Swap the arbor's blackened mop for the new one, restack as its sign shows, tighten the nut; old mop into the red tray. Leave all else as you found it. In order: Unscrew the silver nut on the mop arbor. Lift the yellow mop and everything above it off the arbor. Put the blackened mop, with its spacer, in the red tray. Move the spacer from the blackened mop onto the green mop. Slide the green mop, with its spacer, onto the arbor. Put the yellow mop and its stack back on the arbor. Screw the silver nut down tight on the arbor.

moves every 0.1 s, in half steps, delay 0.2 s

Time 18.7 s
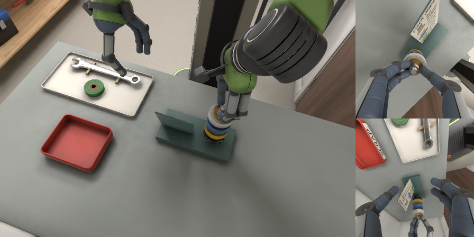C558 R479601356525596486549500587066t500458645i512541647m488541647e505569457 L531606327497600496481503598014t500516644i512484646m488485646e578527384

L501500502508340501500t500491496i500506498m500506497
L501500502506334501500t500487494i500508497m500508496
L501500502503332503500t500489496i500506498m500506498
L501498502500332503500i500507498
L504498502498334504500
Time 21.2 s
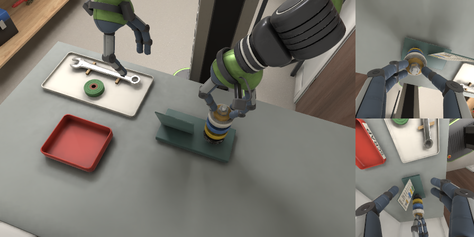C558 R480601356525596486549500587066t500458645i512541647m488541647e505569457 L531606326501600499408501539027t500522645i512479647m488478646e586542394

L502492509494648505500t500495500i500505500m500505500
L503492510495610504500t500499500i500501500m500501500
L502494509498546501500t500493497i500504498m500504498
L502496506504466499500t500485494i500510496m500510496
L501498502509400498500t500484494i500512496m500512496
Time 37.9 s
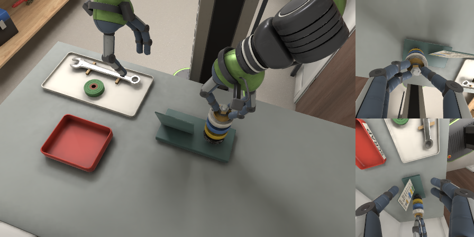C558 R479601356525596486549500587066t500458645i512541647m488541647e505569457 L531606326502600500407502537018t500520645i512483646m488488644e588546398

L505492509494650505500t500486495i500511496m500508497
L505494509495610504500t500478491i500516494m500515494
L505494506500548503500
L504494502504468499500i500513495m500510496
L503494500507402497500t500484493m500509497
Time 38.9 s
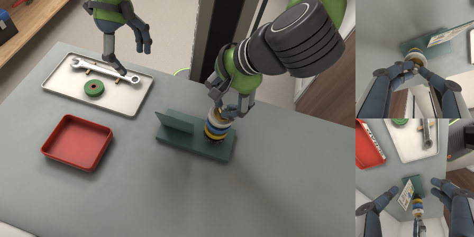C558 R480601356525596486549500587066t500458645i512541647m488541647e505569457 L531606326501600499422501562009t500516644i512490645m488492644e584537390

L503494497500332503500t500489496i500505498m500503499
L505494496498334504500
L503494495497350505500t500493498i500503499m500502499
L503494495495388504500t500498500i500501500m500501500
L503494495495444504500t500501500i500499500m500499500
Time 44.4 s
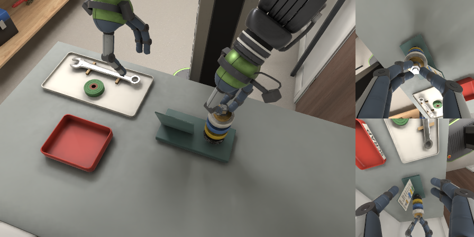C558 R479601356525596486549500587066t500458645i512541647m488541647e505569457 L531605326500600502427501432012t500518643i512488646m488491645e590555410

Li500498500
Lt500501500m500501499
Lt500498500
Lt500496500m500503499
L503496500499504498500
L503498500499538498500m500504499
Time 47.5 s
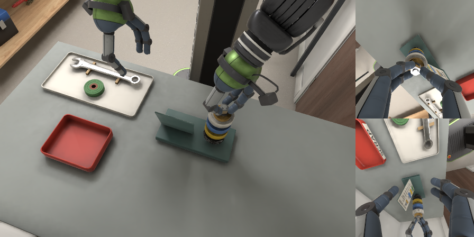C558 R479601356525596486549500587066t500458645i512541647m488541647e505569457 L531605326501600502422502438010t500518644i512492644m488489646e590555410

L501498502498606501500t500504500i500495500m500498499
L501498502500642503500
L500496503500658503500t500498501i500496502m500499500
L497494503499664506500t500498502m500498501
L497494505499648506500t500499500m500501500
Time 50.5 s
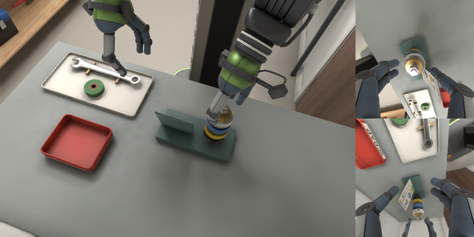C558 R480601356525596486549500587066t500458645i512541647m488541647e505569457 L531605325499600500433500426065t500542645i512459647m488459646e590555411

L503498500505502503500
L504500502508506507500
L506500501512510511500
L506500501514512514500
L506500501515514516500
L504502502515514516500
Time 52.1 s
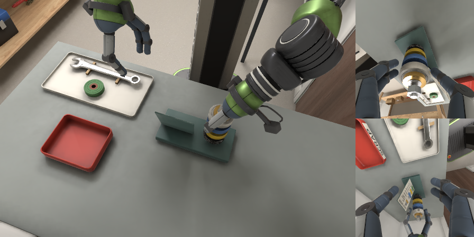C558 R480601356525596486549500587066t500458645i512541647m488541647e505569457 L532619325483596521422500437066t500542645i512459647m488459646e592550402

L501532502
hold
hold
hold
hold
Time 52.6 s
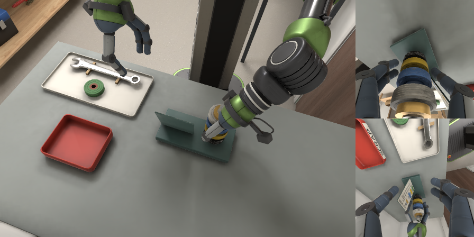C558 R480601356525596486549500587066t500458645i512541647m488541647e505569457 L531627325483596520422500437066t500542645i512459647m488459646e591549400

Lt500491500i500508500m500509500
Lt500498500i500502500m500502500
Lt500491499i500507499m500507500
Lt500495500i500505500m500505500
Lt500499500i500505500
Lt500502500i500505500m500500501
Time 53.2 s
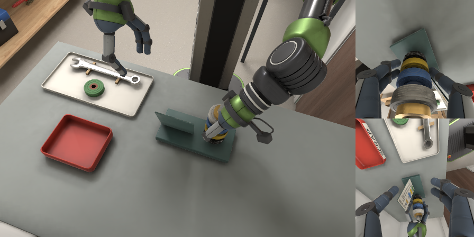C558 R480601356525596486549500587066t500458645i512541647m488541647e505569457 L531627325483597520422500437055t500536645i512464646m488464646e591549400

Lt500494499m500504499
Lt500484497i500509498m500510498
Lt500476494i500514496m500517496
Lt500477494i500515497
L503494503t500477494i500516496m500518496
L503488503i500517496
L503482503
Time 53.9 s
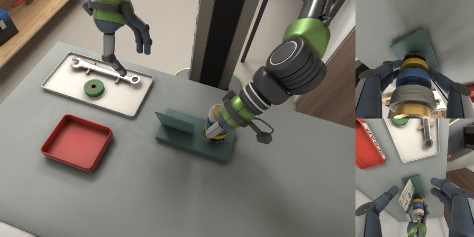C558 R479601356525596486549500587066t500458645i512541647m488541647e505569457 L531627325483597520422500437049t500533645i512468646m488467646e591549400

L503478503
L503480503
hold
hold
hold
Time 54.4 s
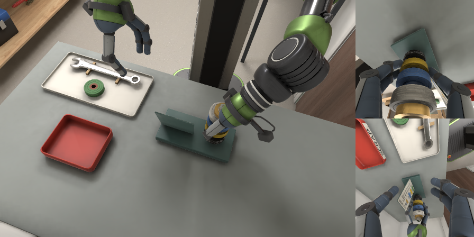C558 R479601356525596486549500587066t500458645i512541647m488541647e505570457 L531625325484597520422500437049t500534645i512468646m488467646e591550401

hold
L501494502
L501500502
L501506502
L503510503
L503510503
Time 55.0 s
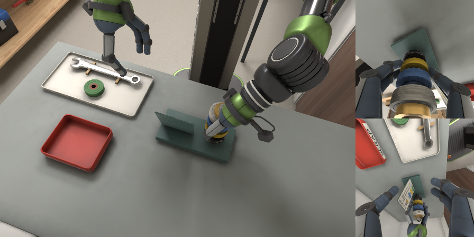C558 R480601356525596486549500587066t500458645i512541647m488541647e505569457 L531625325483597520422500437049t500534645i512469646m488467646e591550401

Lt500483496i500512498m500513498
Lt500494499i500504499m500504499
L503500503t500501500i500499500m500499500
Lt500502500i500498500m500498500
Lt500503500i500497500m500497500
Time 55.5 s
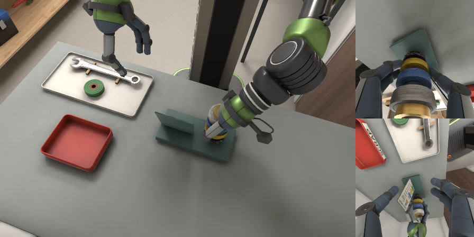C558 R480601356525596486549500587066t500458645i512541647m488541647e505569457 L531627325483597520422500437051t500535645i512467646m488466646e591549400

Lt500504500i500496500m500496500
Lt500505500i500494500m500495500
L501498502
hold
hold
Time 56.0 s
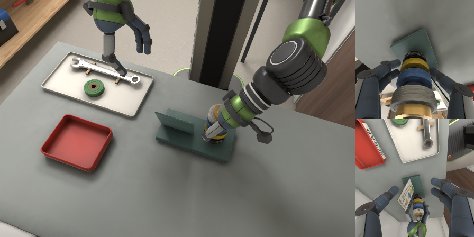C558 R480601356525596486549500587066t500458645i512541647m488541647e505569457 L531627325483597520422500437062t500541645i512462646m488461646e591549400

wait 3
L501480502
L501460502
L501436502
L503422503
L503414503499500498500
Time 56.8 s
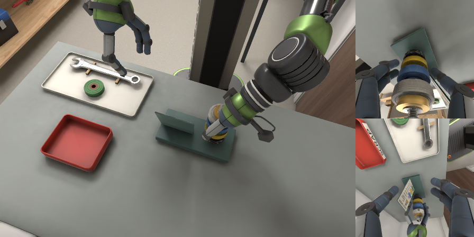C558 R480601356525596486549500587066t500458645i512541647m488541647e505569457 L531624325483597520422500437064t500541645i512461646m488460646e591550401

L503416503497496497500
L501432504491490489500
L499450506483484483500
L498466504477480478500
L497476505476480476500t500496500i500504500m500504500
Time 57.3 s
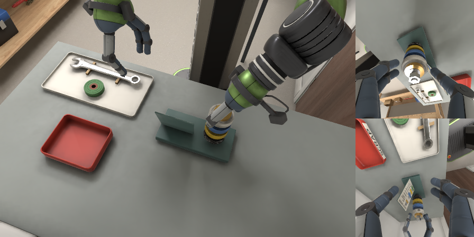C558 R480601356525596486549500587066t500458645i512541647m488541647e505569457 L531608325487598516425500434064t500541645i512461646m488460646e592553405

L498482504478482479500t500488500i500512500m500512500
L498486504482486484500i500512500m500512500
Lt500488500i500512500m500512500
Lt500489500i500512500m500512500
Lt500498500i500502500m500502500
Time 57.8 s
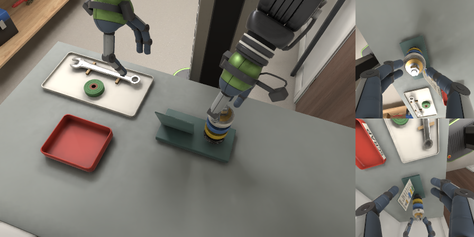C558 R479601356525596486549500587066t500458645i512541647m488541647e505569457 L531605325498600502432500426044t500531645i512470647m488470647e590555410

Lt500491498i500507498m500507498
Lt500496500i500503500m500504500
Lt500493499i500506499m500506499
Lt500500501i500501501m500501501
Lt500496499i500503499m500503499
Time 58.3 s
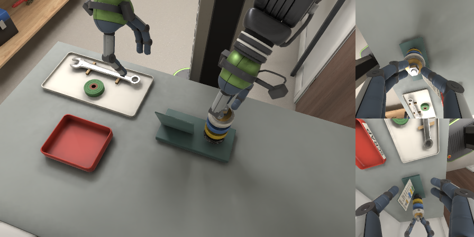C558 R480601356525596486549500587066t500458645i512541647m488541647e505569457 L531605325499600500433500426024t500521644i512480646m488480646e590555411

L500500503500524500500
L498500504499570498500t500499500i500500499m500501500
L497500505499614498500t500504501i500497501m500497501
L498500504500644500500t500505501i500496501m500496501
L498498504501658502500t500504501i500497501
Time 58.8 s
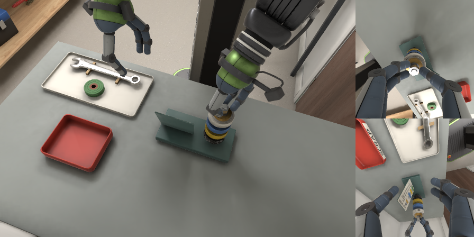C558 R480601356525596486549500587066t500458645i512541647m488541647e505569457 L531605326501600500420501439018t500518644i512482645m488482646e590555410

L498496501500664503500
L500496503501666504500
L500496503501666504500
L501494504498666504500t500495500i500504500m500504500
L502492506495666504500
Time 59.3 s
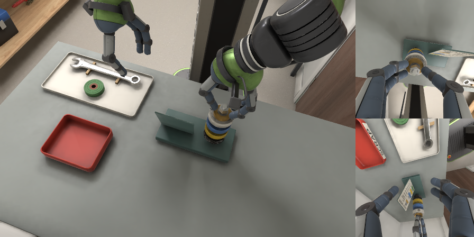C558 R480601356525596486549500587066t500458645i512541647m488541647e505569457 L531606326502600499413502549026t500522645i512479646m488479646e586542394

L503492510494648505500i500504500m500504500
L503492510495610504500t500501500i500504500m500504500
L503494510500546503500t500495498i500502499m500502499
L501496504504466499500t500487495i500508497m500508497
L501498502509400498500t500481492i500512495m500512495
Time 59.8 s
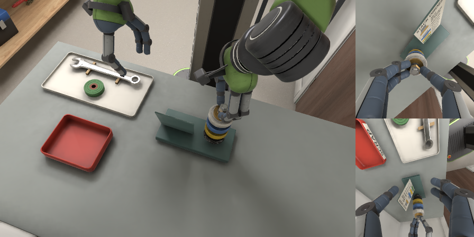C558 R479601356525596486549500587066t500458645i512541647m488541647e505569457 L530605326497600496481504598018t500519645i512484646m488484646e577526384

L500498500509360498500i500511496m500512496
L502498499507342499500m500509497
L502496499504334502500t500486494i500507498
L503496500503332503500t500487495i500506498m500508497
L503496500500330503500i500505498m500507497
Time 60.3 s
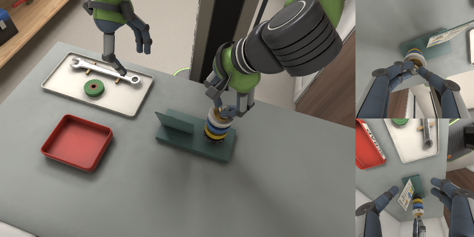C558 R479601356525596486549500587066t500458645i512541647m488541647e505569457 L530605326502600499416502554009t500514644i512489644m488487645e585541393

L503496500498332504500t500488496m500507498
L503496500495334504500i500504499m500506498
L503496500495352504500t500493497i500503499m500504498
L501496502495390504500t500499500i500501500m500501500
L500496500495430504500t500501500i500499500m500499500
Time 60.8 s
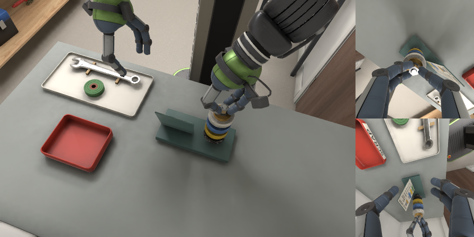C558 R479601356525596486549500587066t500458645i512541647m488541647e505569457 L530605326502600501409503458010t500514644i512488645m488487645e589552406

Lt500502500i500498500m500498500
Lt500503500i500496500m500496500
L501498502498494501500
hold
hold
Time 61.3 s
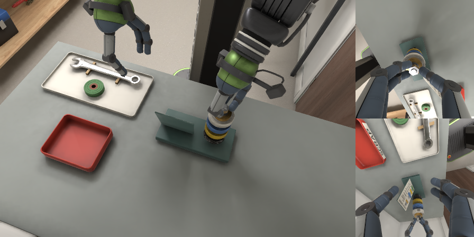C558 R480601356525596486549500587066t500458645i512541647m488541647e505569457 L531605326500600500433501426016t500518644i512485645m488484645e589555411

Lt500501500i500498500m500498500
Lt500507501i500492501m500493501
Lt500516501i500483501m500484501
Lt500522501i500478501m500479501
hold
Li500489500m500490500
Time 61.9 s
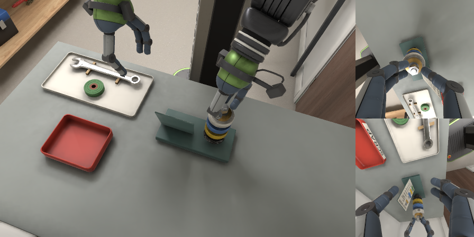C558 R480601356525596486549500587066t500458645i512541647m488541647e505569457 L530605326500600500433500426031t500525645i512477646m488476646e590555411

L501498502
Lm500498500
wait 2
L501498502503502503500
L504500502506506508500
L504500502512510511500
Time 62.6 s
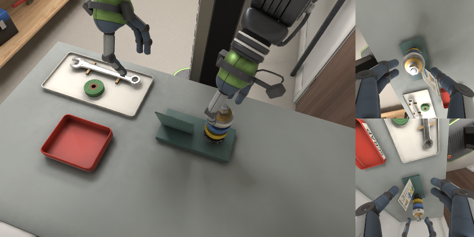C558 R480601356525596486549500587066t500458645i512541647m488541647e505569457 L530605325500600500433500426065t500542646i512459646m488460647e589555411

L506502501514512514500
L506500501515514516500
L506502501517514515500
L506502501518514516500
L504506499515514516500
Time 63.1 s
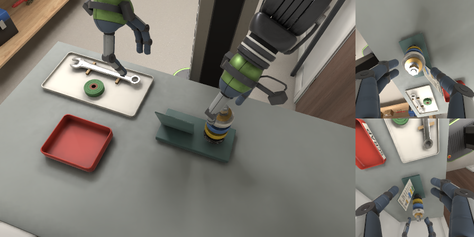C558 R480601356525596486549500587066t500458645i512541647m488541647e505569457 L531605326493599508428500431065t500542646i512459646m488460647e591554408

L503514500514512514500
L504530502512508511500
L503550503
L503568503504502505500
L501580502
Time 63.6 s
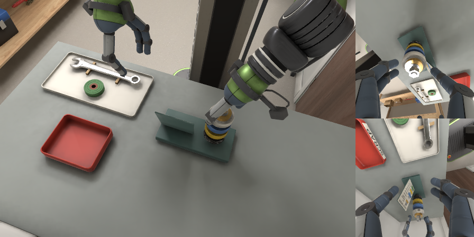C558 R480601356525596486549500587066t500458645i512541647m488541647e505569457 L531609325485597519423501437065t500542646i512459646m488460647e592551403

L504580502
L504574502
L504558502
L501536502
L503518503
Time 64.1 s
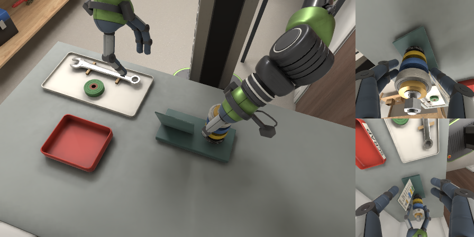C558 R480601356525596486549500587066t500458645i512541647m488541647e505569457 L531623325484597520422500437065t500542646i512459646m488460647e591549401

hold
hold
hold
L501498502t500493500i500507500m500507500
Lt500498500i500501500m500501500
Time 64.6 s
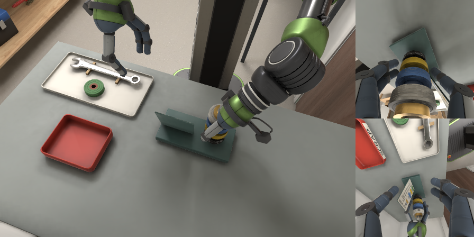C558 R480601356525596486549500587066t500458645i512541647m488541647e505569457 L531627326484597520422500437065t500542646i512459646m488460647e591549400

Lt500492499i500506500m500506499
Lt500495500i500505500m500505500
Lt500495500
Lt500501500i500505500m500500501
Lt500495499i500503500m500504500
